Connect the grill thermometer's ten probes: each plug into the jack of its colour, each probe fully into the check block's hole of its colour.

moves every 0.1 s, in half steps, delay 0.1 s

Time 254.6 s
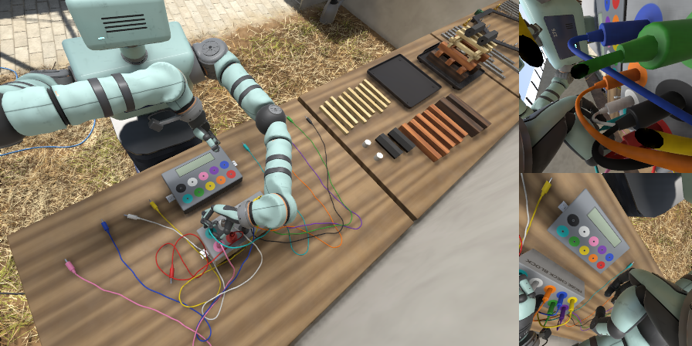C562 R490634332571538441504582557011t514523590i514556592m505536562e396591311 L487656287446560441572498431011t514477591i514444591m505464560e525634367

R464498411516446470500 L533460577532480500500t500499500i500501500
R464498408514448471500 L543492592546472500500
R464502401515450473500 L543510592552468498500
R464506401514452474500 L537516583554468497500
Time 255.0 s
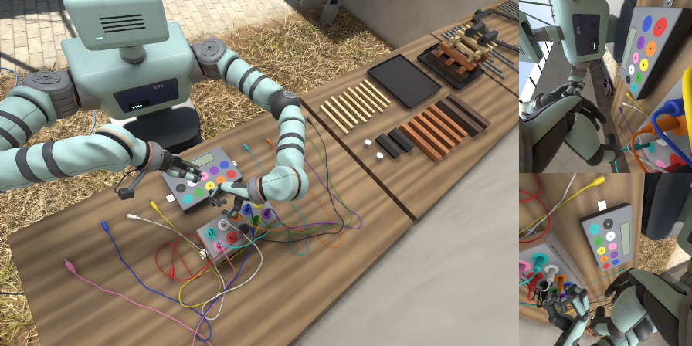C562 R482633312595525480495574567011t514523590i514556592m505536562e372614298 L494648302455573449582511444011t514477591i514444592m505464563e538630380

R469512419510466479500 L533518577555468499500
R478514447505480487500 L532522572555468499500
R489508476 L531522571552468498500
L531524571552468498500
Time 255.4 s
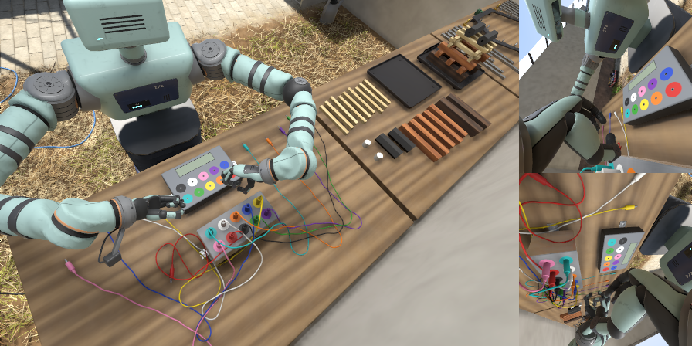C562 R475635294599510507488569571011t514523590i514556592m505536562e366628296 L502653319467590472593526474011t514477591i514444591m505464563e547629394

L528526570552468498500
L527528569554468497500
L528530566554468497500
L526532567552468498500
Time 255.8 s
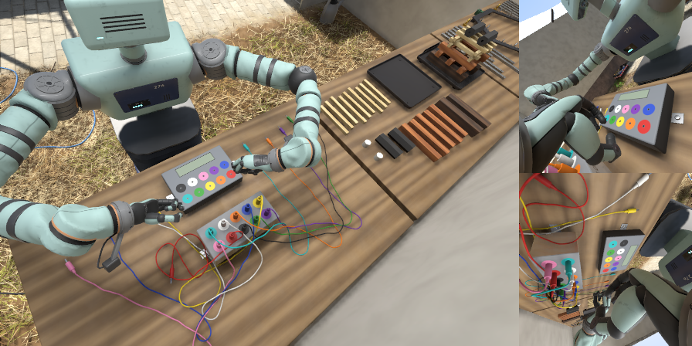C562 R475636294599510507488569571011t514523590i514556592m505536562e366628296 L509660335472596502596528510011t514477591i514444591m505464563e551628406

L527536571552468498500
R499496503 L526542574551468497500
L521552577549470498500
L518558577547472497500
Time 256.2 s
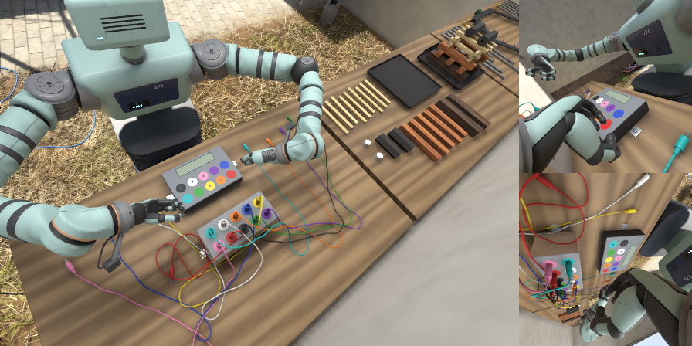C562 R475636294599510507488569571011t514523590i514556592m505536562e366628296 L516668352469589532589516543011t514477591i514444591m505464563e554628418

R498498501 L509554559535480498500
L499542537519488499500
L496522519
L497506507502500499500
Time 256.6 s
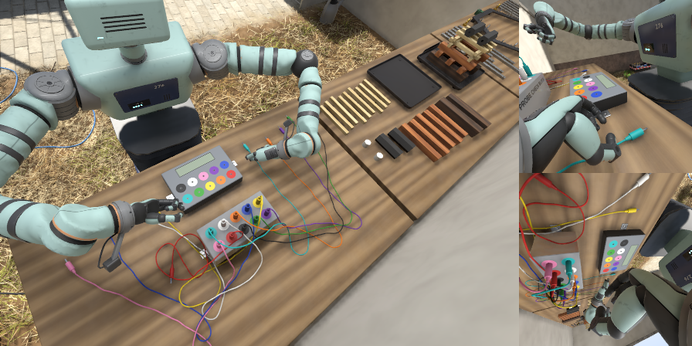C562 R475636294599510507488569571011t514523590i514556592m505536562e367628296 L518680365463579549581501559011t514477591i514444591m505464563e554629427

hold
L497496499
hold
hold
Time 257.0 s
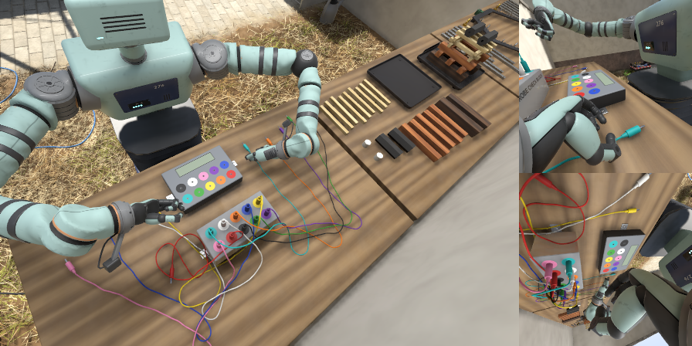C562 R475636294599510507488569571011t514523590i514556592m505536562e367628296 L518681366463579550581501559011t514477591i514444591m505464563e554630427

hold
L500498500
hold
R499498503
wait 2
